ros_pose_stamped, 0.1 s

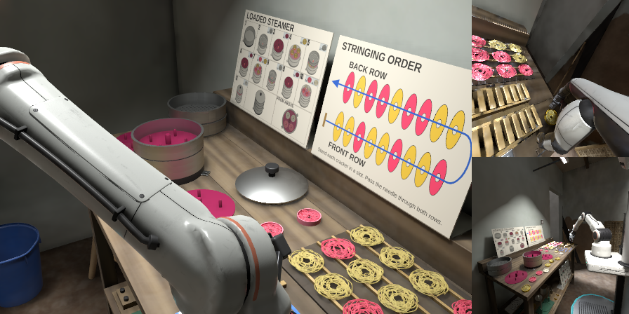R 363 -763 86, 0 1 -100, 39 -92 -1, 43, tips 22 22 177, 22 111 178, 9 62 106, -14 57 94, -30 55 85. Base. Camera 97 -898 613, 59 67 -45, 75 -66 -1
pose: {position: {x: 0.3634, y: -0.7627, z: 0.0865}, orientation: {x: -0.979, y: -0.202, z: -0.002, w: 0.007}}
gripper: {position: 0.0434}
thumb: {thumb_x: 0.0217, thumb_y: 0.0219, thumb_z: 0.1769}
index: {index_x: 0.0216, index_y: 0.1112, index_z: 0.1779}
middle: {middle_x: 0.0085, middle_y: 0.0621, middle_z: 0.1055}
ring: {ring_x: -0.0138, ring_y: 0.0571, ring_z: 0.0943}
little: {little_x: -0.0298, little_y: 0.0553, little_z: 0.0850}
base: {forward: 0.0000, left: 0.0000, turn_left: 0.000}

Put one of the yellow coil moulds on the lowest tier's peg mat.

pose: {position: {x: 0.3497, y: -0.8026, z: 0.0662}, orientation: {x: -0.980, y: -0.199, z: -0.002, w: 0.001}}
thumb: {thumb_x: 0.0216, thumb_y: 0.0226, thumb_z: 0.1769}
index: {index_x: 0.0215, index_y: 0.1116, index_z: 0.1779}
middle: {middle_x: 0.0085, middle_y: 0.0622, middle_z: 0.1055}
little: {little_x: -0.0295, little_y: 0.0555, little_z: 0.0845}
base: {forward: 0.0001, left: 0.0002, turn_left: 0.000}
